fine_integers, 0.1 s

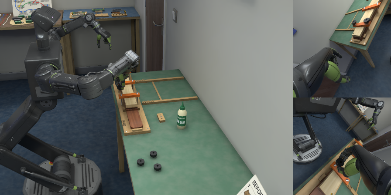R 403 -161 139, 1 0 -100, -32 95 0, 23, tips 15 29 124, 23 69 125, 6 65 124, -10 43 56, -22 42 51. L 371 438 151, 1 0 -100, -84 55 0, 49, tips 15 -3 125, 15 -90 126, 6 -44 74, -10 -40 66, -21 -39 60. Base. Camera 235 -1685 916, 17 86 -48, 98 -20 0
40333,-16147,13874,-5115,30922,13,2286,1542,2899,12368,2339,6875,12512,554,6494,12395,-1039,4305,5597,-2206,4199,5095,37103,43801,15084,-14950,27555,-21,4907,1507,-286,12451,1538,-9029,12571,634,-4357,7408,-1006,-4002,6575,-2104,-3881,5961,0,0,0

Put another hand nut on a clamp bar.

40656,-16170,12904,-5113,30925,7,770,1749,4539,11856,2168,5671,12205,575,6062,12272,-1053,4334,5585,-2141,4128,5149,37100,43778,15097,-14944,27546,-15,4868,1512,-286,12451,1535,-9013,12572,636,-4339,7329,-1016,-4007,6577,-2069,-3874,5961,-4,8,-1
